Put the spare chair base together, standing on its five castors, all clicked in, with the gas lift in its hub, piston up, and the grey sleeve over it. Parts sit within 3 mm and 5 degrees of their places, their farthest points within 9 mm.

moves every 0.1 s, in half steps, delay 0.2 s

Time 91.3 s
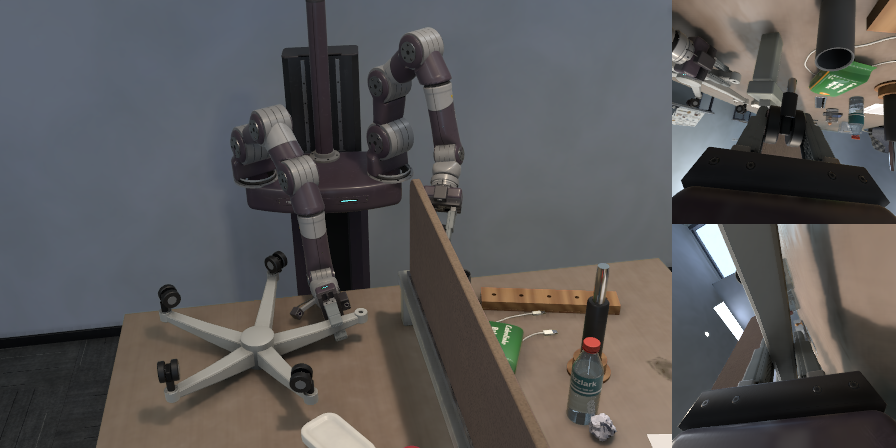C529 R493767609522499402520598504031e468703685 L548735652478561424596500472046e547635717

L400504439497508502500
L408510430497508502500
L415516422497508500500
L416518418497508500500
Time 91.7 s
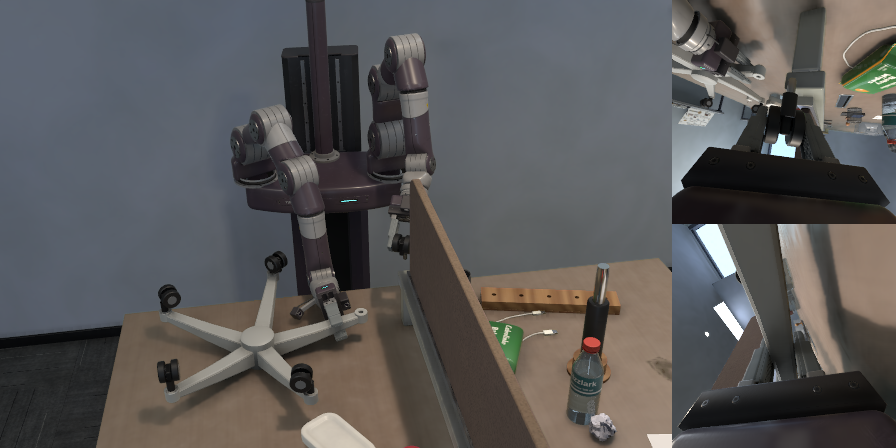C529 R493767609522499402520598504031e468703685 L527736641474560425595501468046e537636712

L419516418498508501500
L425516422498508501500
L431516427497506500500
L446518446497504500500
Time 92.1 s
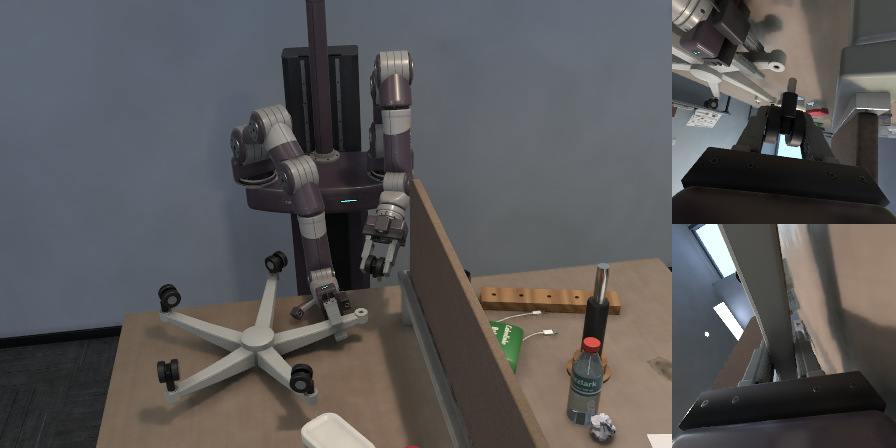C529 R493767609522499402520598504031e468703685 L511740624470560426593500463046e529643700

L464520467498504501500
L482522483
L492524493
L497516500
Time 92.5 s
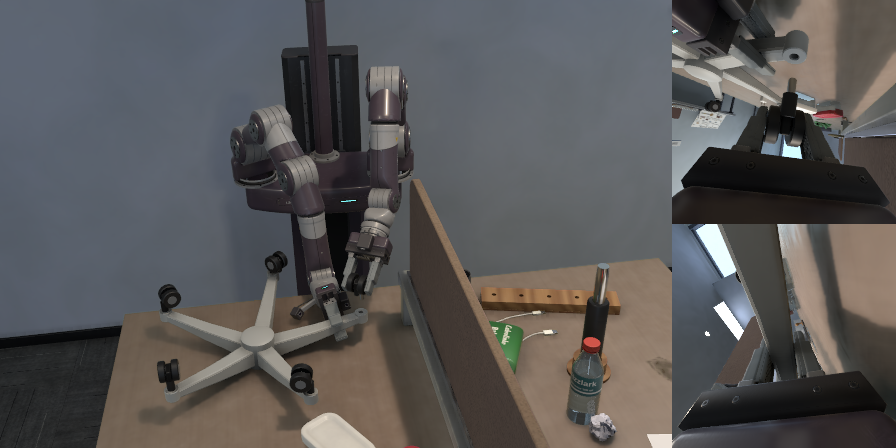C529 R493767609522499403520598504031e468703685 L502745614468559426592500460046e524649691

hold
hold
hold
hold
hold
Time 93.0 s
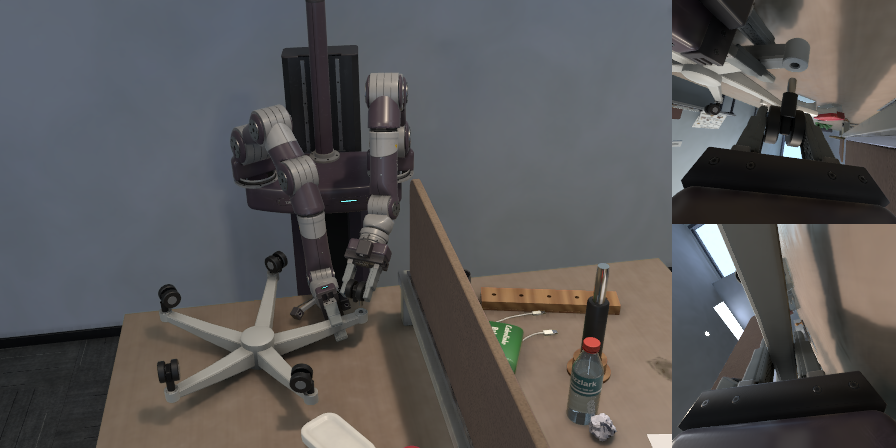C529 R493767609522499403520598504031e468703685 L501748613468559426592500460046e523652688

hold
L500500500
hold
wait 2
L498504504
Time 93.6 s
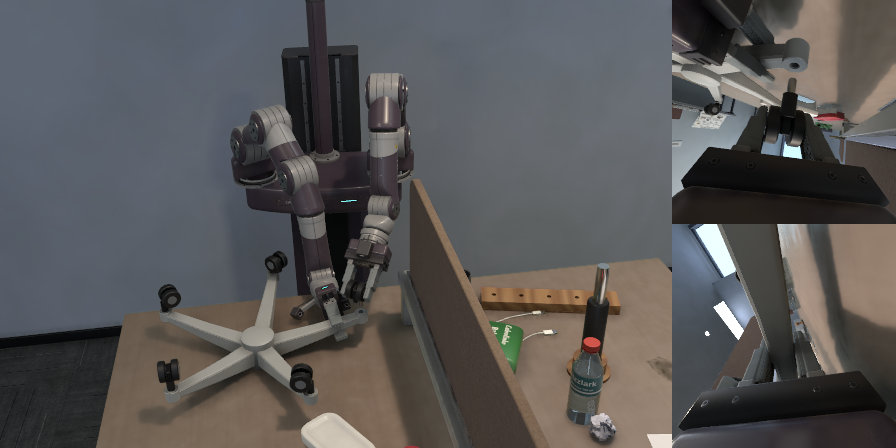C529 R493767609523499403520598504031e468703685 L501748613467559426592500460046e523652688

L499510506498500501500
L501514504
L500516503
L498518501
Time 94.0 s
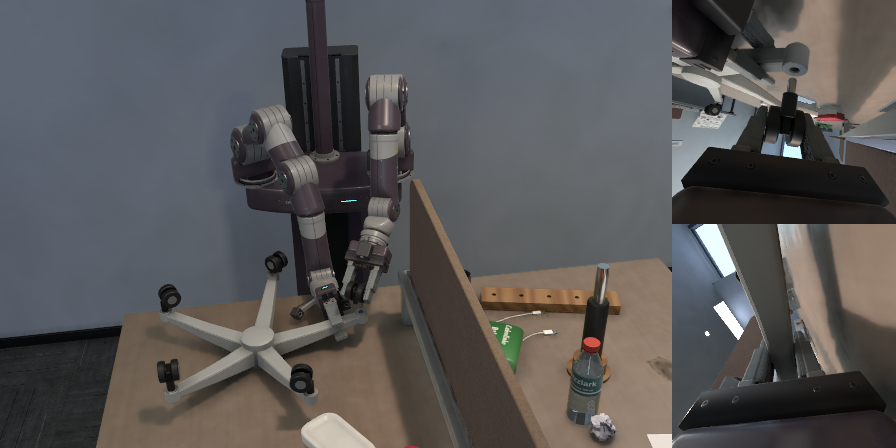C529 R493767609523499403520598504031e468703685 L501750613467559426592500460046e523653687

L500518503
L500516503
L500514503
hold
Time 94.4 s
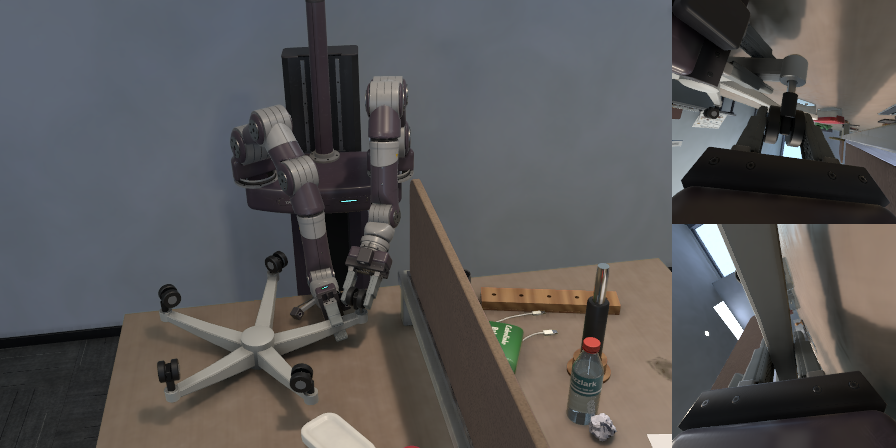C529 R493767609523499403520598504031e468703685 L501753613467558426592500460046e523656685

hold
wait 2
R498498501 L498504501
R498492501 L498512501
R498486501 L499518498
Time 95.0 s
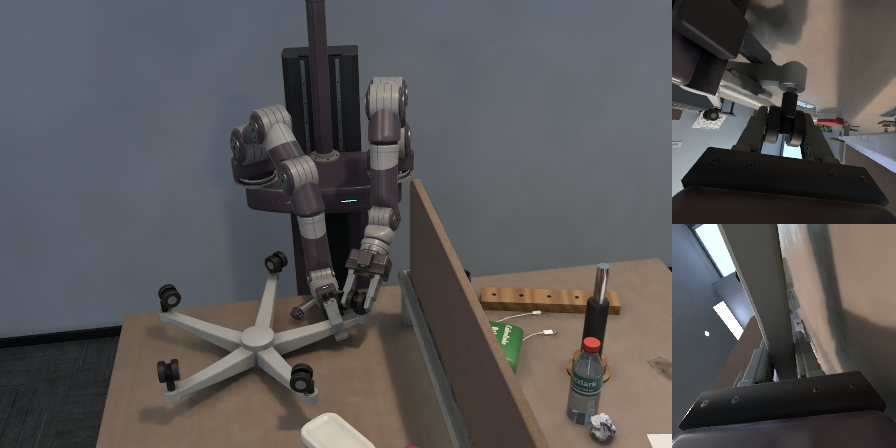C529 R493767609523499403520598504031e468703685 L501755613467558426592501460046e523658684

R498478501 L499520498
R500472503 L497526500
R501468502499500498500 L497530500
L500528500
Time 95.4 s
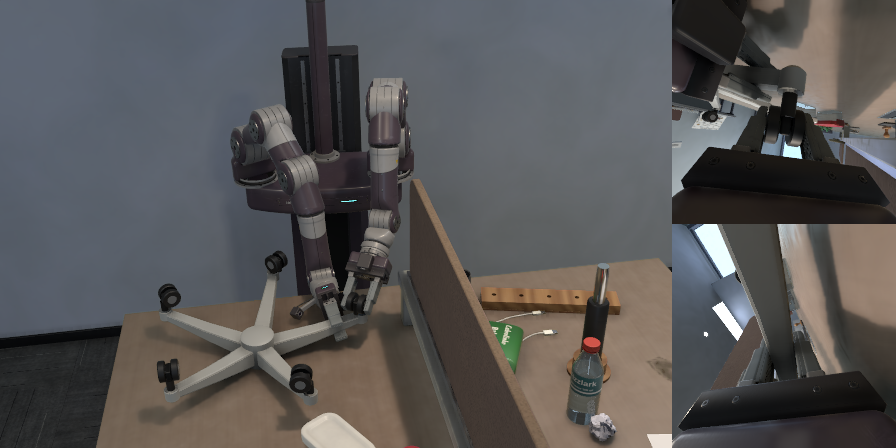C529 R493767609522500403520598505031e468702685 L501757613467558426592501460046e523659683

R504464499 L501526502
L501526502500498497500
hold
hold
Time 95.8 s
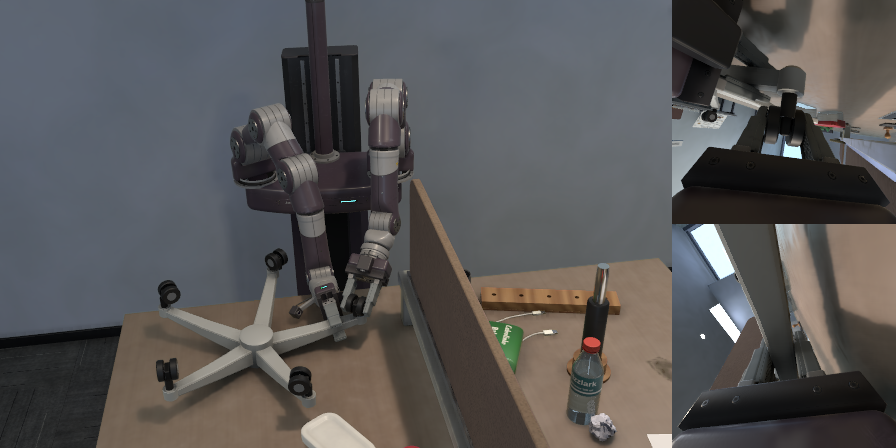C529 R493768609522502403519598507031e468701685 L501758612466558426591501459045e523660683

R504468499 L501520504
R504472499 L501514504
R504480499 L502506506
R504490499 L503498508
R504496499 L503494508
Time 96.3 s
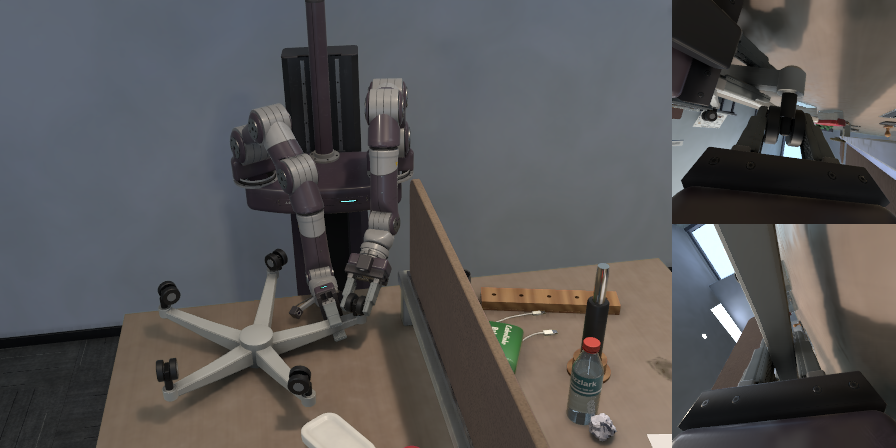C529 R493767610522501402521598506031e468702685 L501757613467557425591500459045e523660683

R500502500 L502492506
hold
L501492504
hold
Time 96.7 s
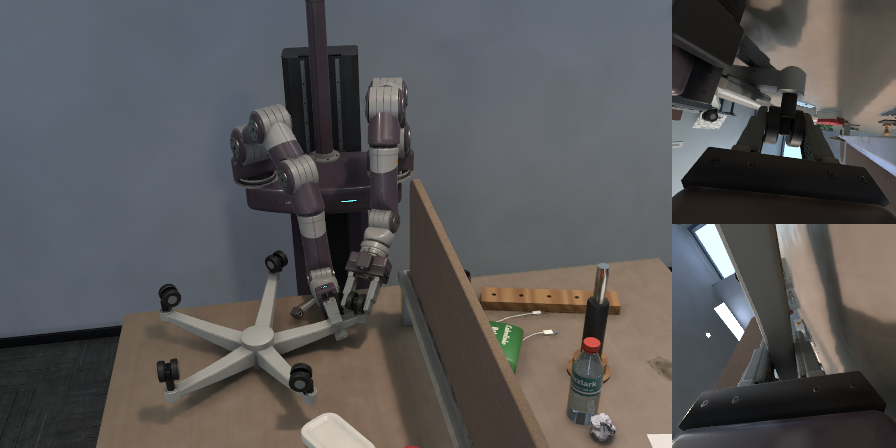C529 R493767610522499403522597504031e468702685 L501756613467558425591499460045e523659683

R499504498
hold
L500498503500500500500
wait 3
L498498501500500500500
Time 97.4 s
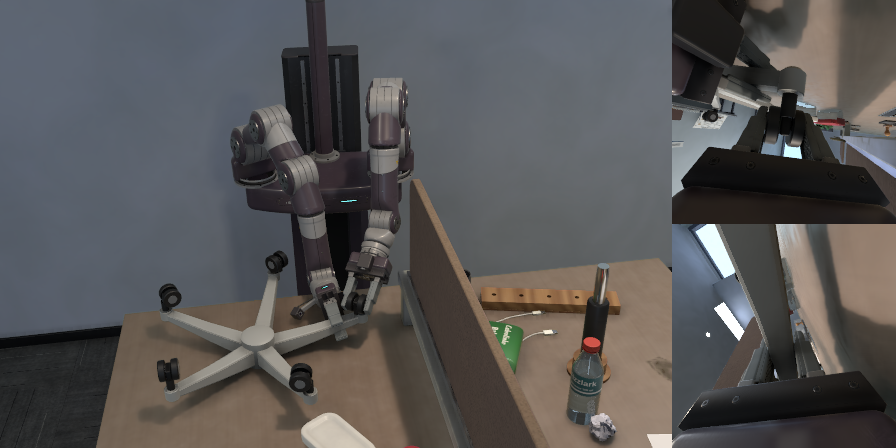C529 R493767609522499403521598504031e468703685 L501757613467557425591500459045e523659683

hold
hold
hold
R498502501
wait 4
L498498501500500500510
hold
hold
hold
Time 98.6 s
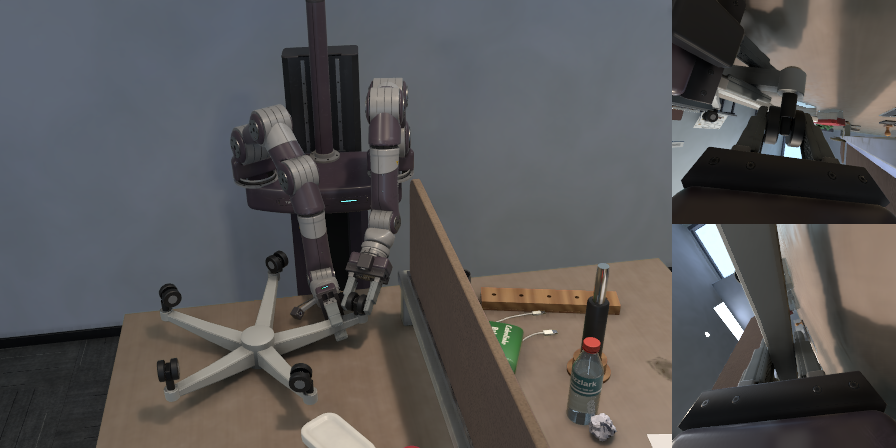C529 R493767609522499403521598504031e468703685 L501757613467558425591500459047e523659683

L501492504
L504482515502498499500
L511470527
L517458542
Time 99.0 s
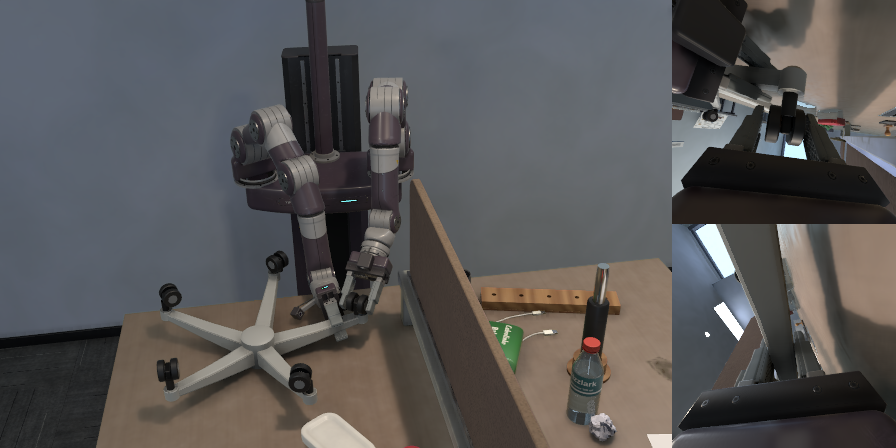C529 R493767609522499402521598504031e468703685 L501756613467558425591500459055e523659683

L529450554500496500500
L540448562500494500500
L547452565500492500500
L551458559500490500500
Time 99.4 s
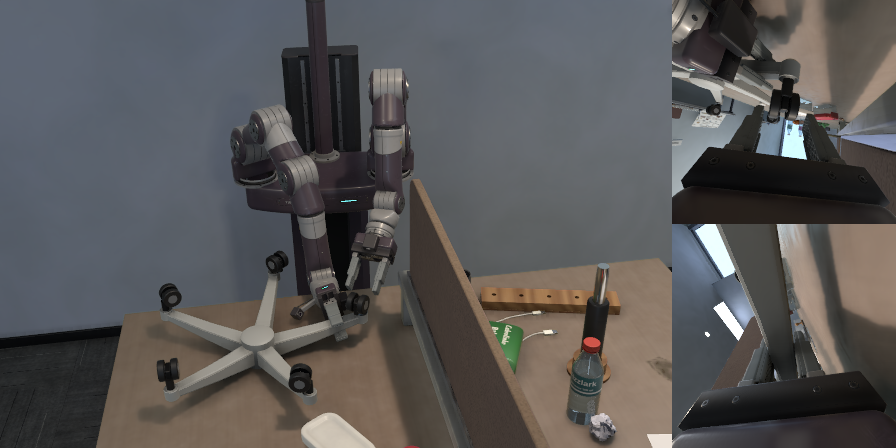C529 R493767609522499403521598504031e468703685 L506747623469558425592500462055e525651691

L545468549500490500500
L530480532500494500500
L516488518500496500500
L506494508
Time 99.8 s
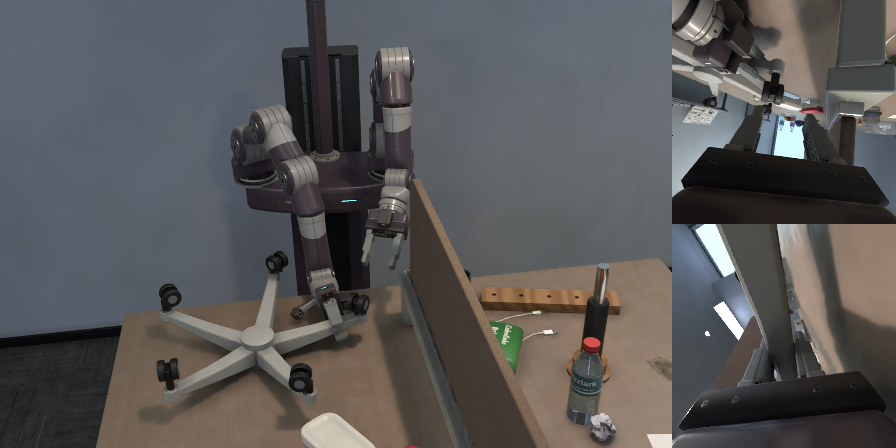C529 R493767609523499403521598504031e468703684 L516739634473558423594500467055e530642703

hold
hold
R496490501504500495500 L507494509500498500517
R491474502503500488500 L519486521500496500500
R486452498507500477500 L538476536499492498500
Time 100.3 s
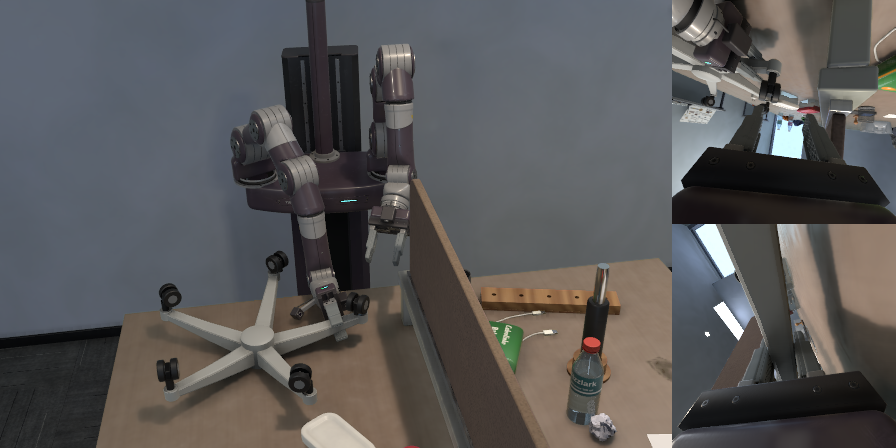C529 R493767609522499403520598504031e468703684 L517739635474558423595500468055e530640705

R479432496508500468500 L553468550497488500500
R478418494507502464500 L570464552497486500500
R478410494505502464500 L584468546500484500500
R475400491506502465500 L596478532500482500500
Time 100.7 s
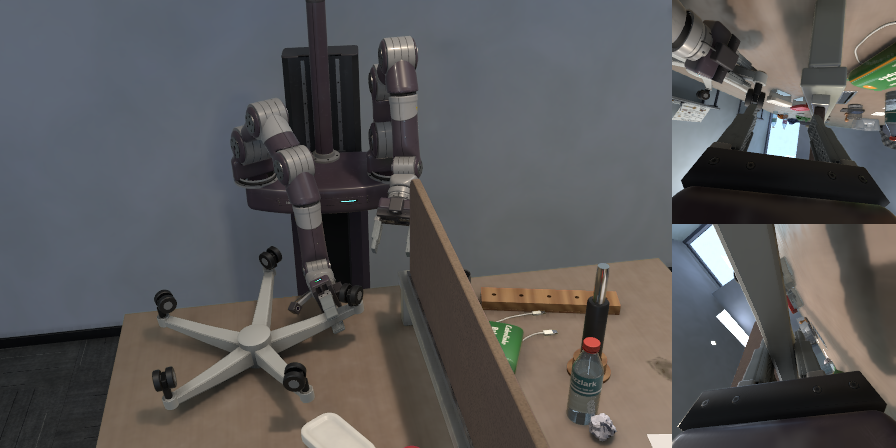C529 R491760609523502403535593510031e465694685 L525734642478557421596500473072e533637713

R473388488504502466500 L602486517500480500500
R472376486506500465500 L606494499499480498500
R470376488504500466500 L607500485499482498500
R467376487503502465500 L608508472499482498500
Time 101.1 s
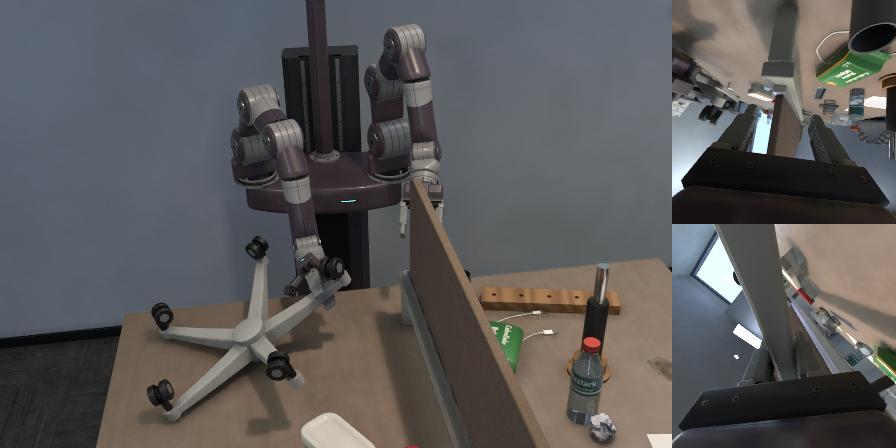C529 R486744608523502403555582515031e459677688 L541730648486557419599500483072e538633721

R469376486503502465500 L606514464500482500500
R469378486505502464500 L603516456499482498500
R468378484503500462500 L600516453499482498500
R468382484503500462500 L598516450499482498500
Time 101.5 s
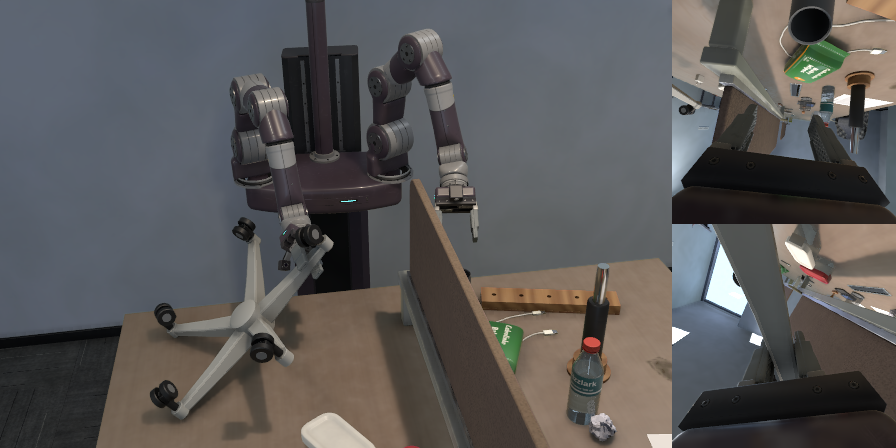C529 R479719605523504403576561520031e451659696 L565731643497556417600500497072e548636715

R471388485503502465500 L598516447499482498500
R475394487503502465500 L596516444499482498500
R480400487505502464500 L594516442497482500500
R484410489505500464500 L592514439497484500500
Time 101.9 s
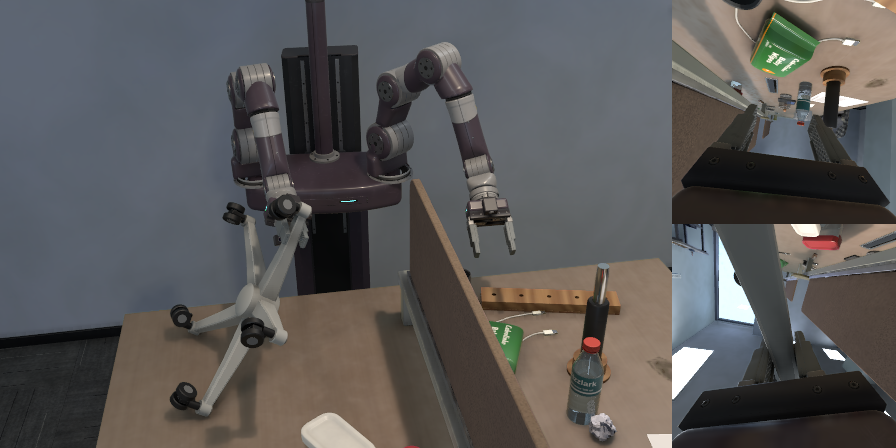C529 R472698602523504403590537523031e444647705 L586735632507556417600500508072e558643707

R485420491503500465500 L590512436497484500500
R485434491503502465500 L584512432499482498500
R487440493503502468500 L581512432499482498500
R485448494502502470500 L577510436497484500500
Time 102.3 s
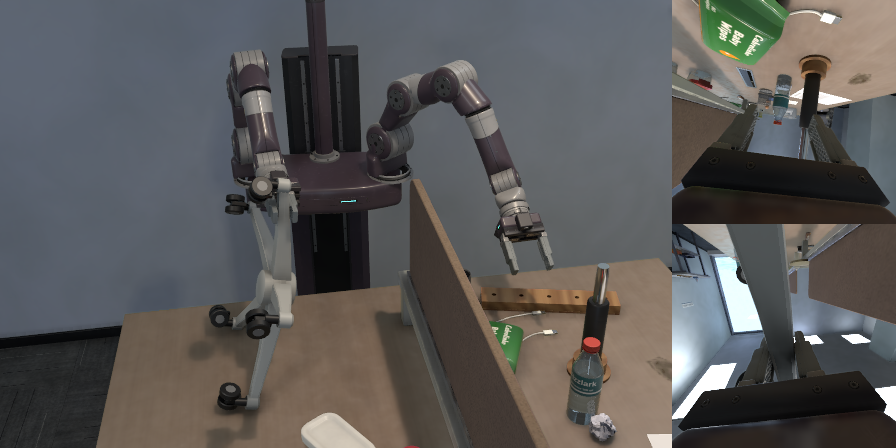C529 R468683599524504403597508524031e441641710 L605739619516555418598500519072e567652699

R485452494502502470500 L568508445497486500500
R485462494503504468500 L549504459499490498500
R488472494503504465500 L530500474499492498500
R489486496506502462500 L514498489
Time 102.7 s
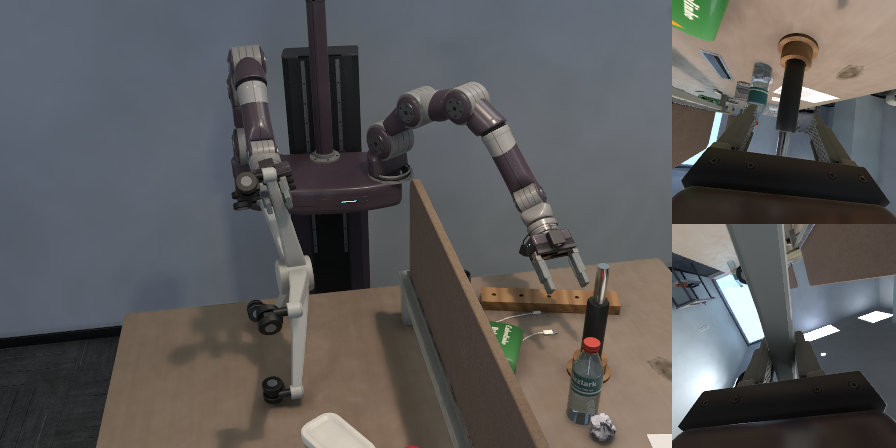C529 R466676597524505403596481523031e439638712 L621742605524555420596500529072e573663690

R490494497507502460500
R490508497507500460500
R490522497510500457500
R480534497511502459500
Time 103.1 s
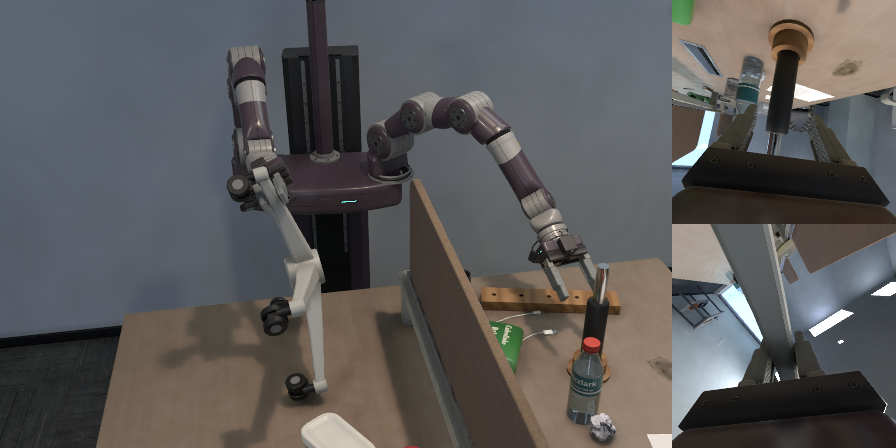C529 R464674594523503403589458520031e439639711 L625743601527555421595500532072e574667688

R464538495511502459500
R437552490514502459500
R417566484516500462500
R407580484517500464500
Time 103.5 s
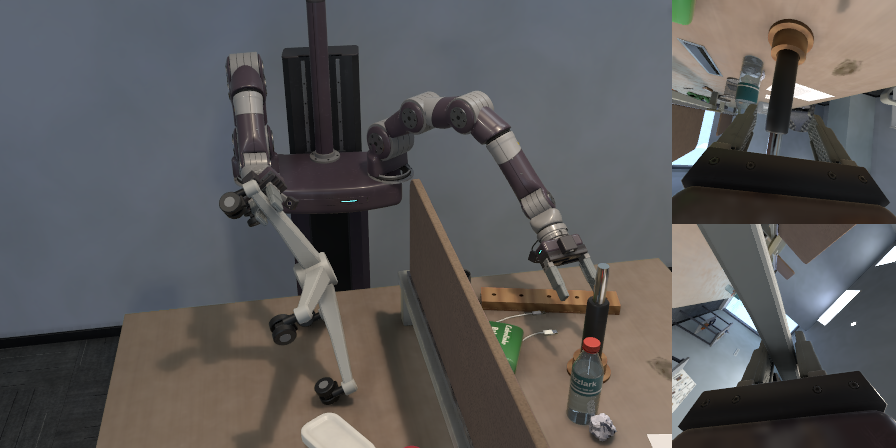C529 R460680593524498403574436519032e438642706 L625743601527554421595500532072e574667688

R408590482517500467500
R414590483516502468500
R418580485513502467490
R419578490511500469490
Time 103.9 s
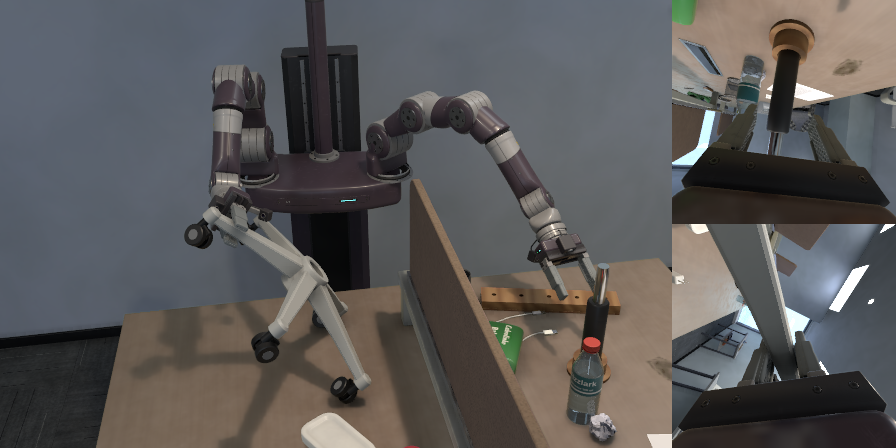C529 R444689589524499403558420516032e430648697 L625743601527554421595500532072e574667688

R421582490512500470490
R427586491512502470500
R434592493512502470500 L500496503
R441596492514502472500
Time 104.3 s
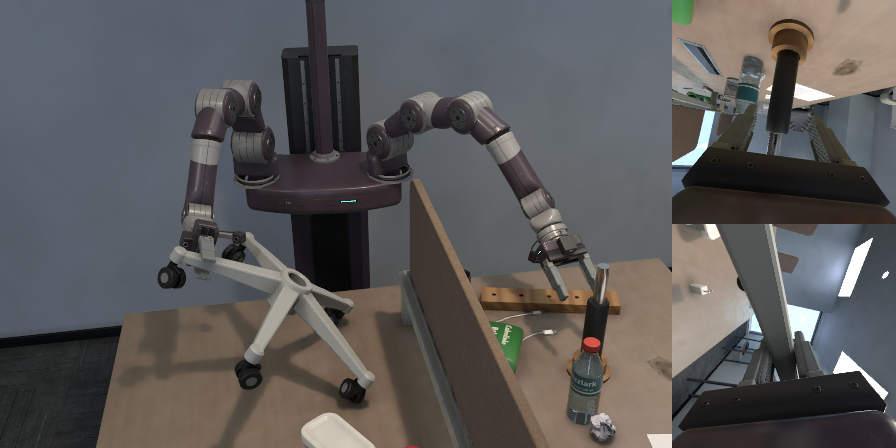C529 R427706585526499403537408511030e420659687 L625743601527555421595500533072e574667688

R447596493512502473500
R459588496510502477500
R469576499511502481500
R477562500509502485500
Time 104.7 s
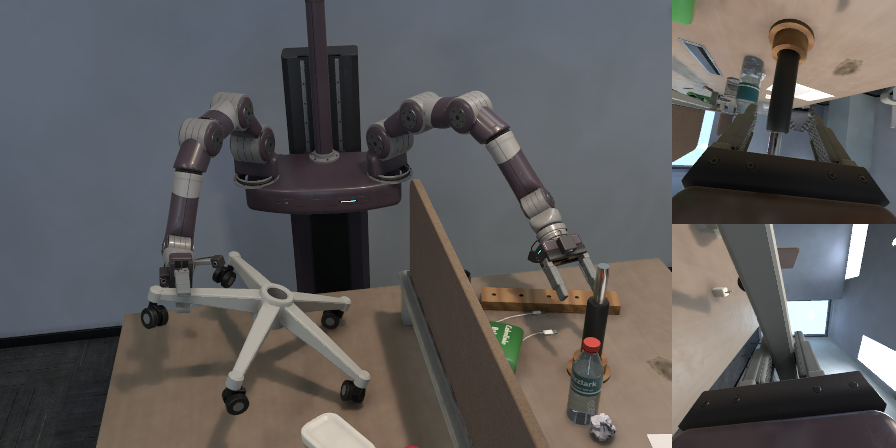C529 R412727581526498403512401505030e411675679 L625743601527554421595500532072e574667688

R481558502509502488500
R486554501507500490500
R488554501507500490500
R490554503507500490500
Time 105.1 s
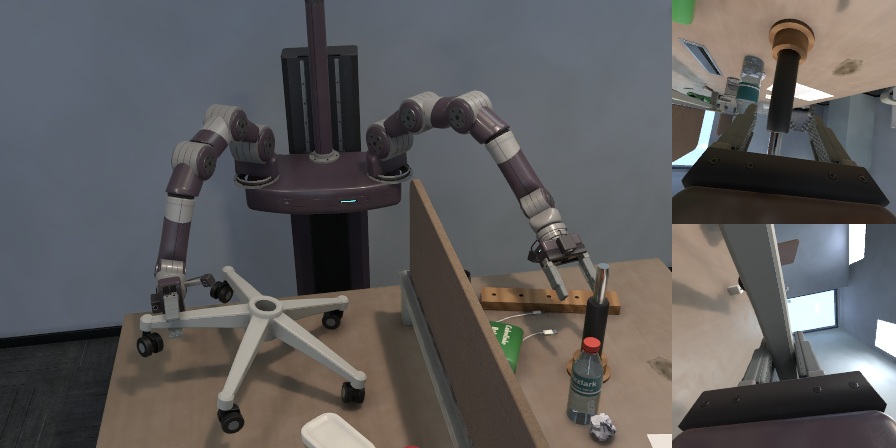C529 R406741580525498403498400501030e406687676 L625743601527554421595500532072e574667688

R490554503507500490500
R492554503507500490500
R494552502507500490500
R497542502505500491500
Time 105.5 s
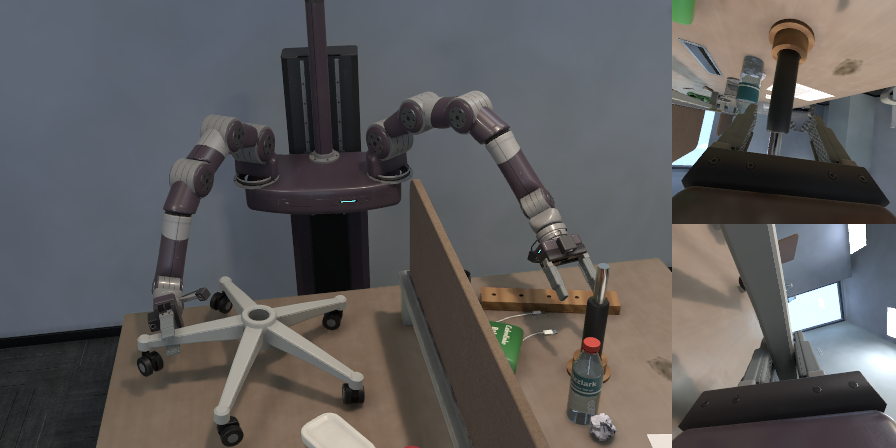C529 R403751579524498403489401499030e404698674 L625743601527555421595500532072e574667688

R498532504504498495500
R501516504
R502504506504500502500
hold
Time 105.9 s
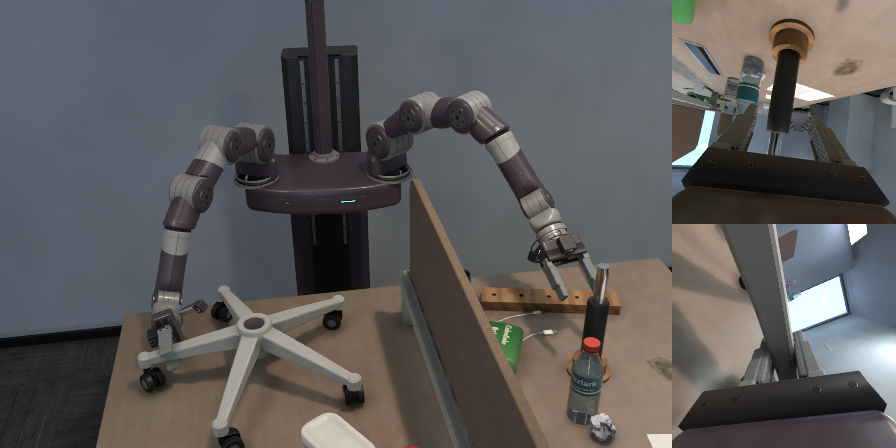C529 R401761579524498403480402496030e403707674 L625743601527555421595500532072e574667688

hold
R502506503 L501504494
R502508503 L502512483
R502510503 L507526467
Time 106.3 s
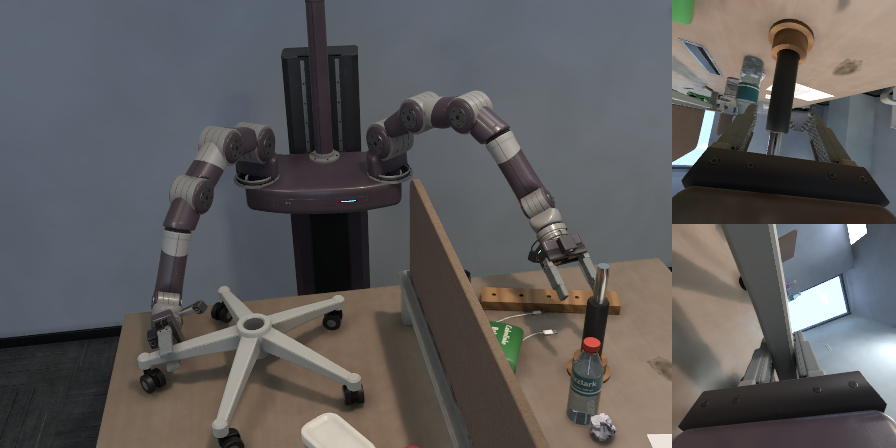C529 R401762579525498403479402496030e402708674 L625743601527554421595500532072e574667688

L512534453
L514538446
L515536448
L513528455
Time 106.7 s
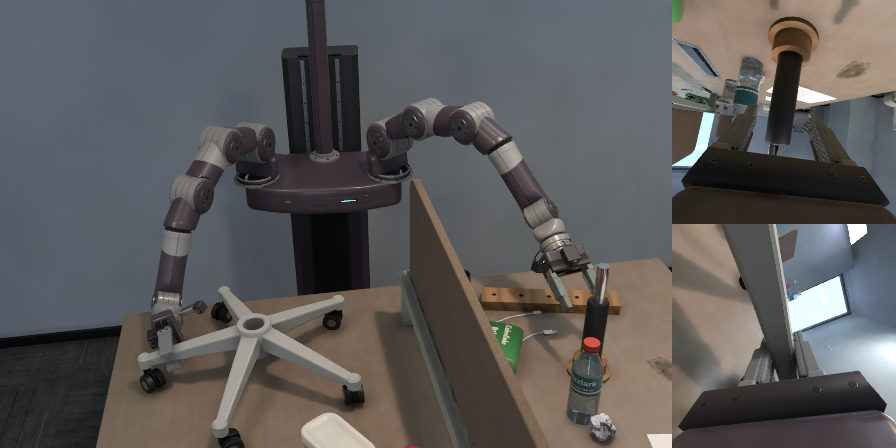C529 R401762579525498403479402496030e402708674 L627748595527555421595500532072e575674684

L512522463
L511516471
L508512478
L504504489
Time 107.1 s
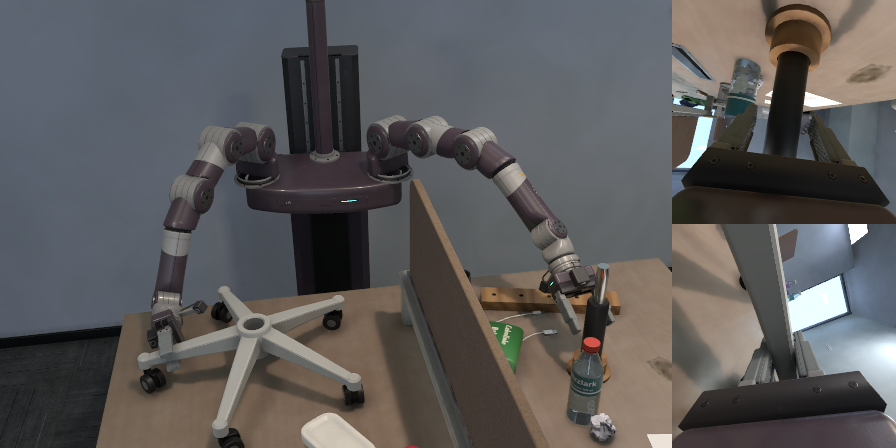C529 R401762579524499403479402496030e402708674 L630755585527555421595500532072e577688678

hold
hold
L498498501
R498496501500500500500
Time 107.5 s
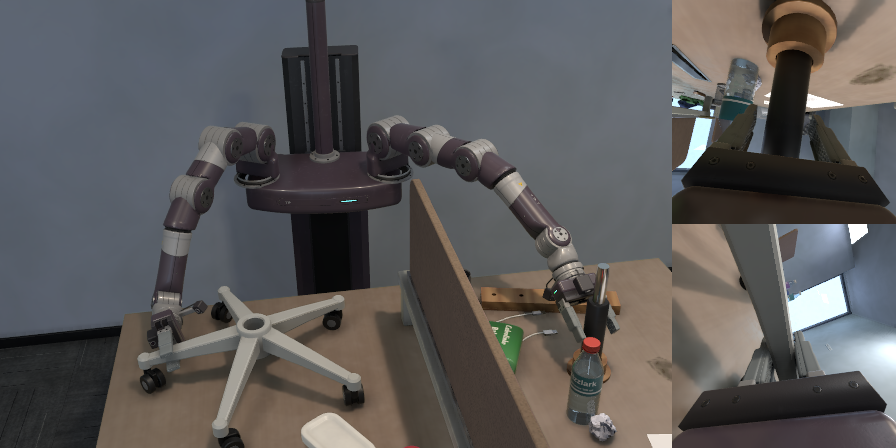C529 R401762579524499403479402496030e402708674 L631757582527555421595500533072e577694677

hold
hold
hold
R500494503
